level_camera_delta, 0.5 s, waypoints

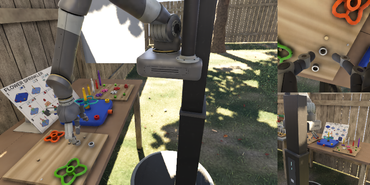R -325 505 624, 0 100 0, -9 0 100, 44, tips 0 -35 176, 30 123 159, 0 32 178, -30 118 163. Base. Camera 559, -2 43 90, 100 5 0

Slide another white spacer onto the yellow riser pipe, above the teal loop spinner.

R500530500500500500482t500508500i500503497m500490500r500507493 B500500500
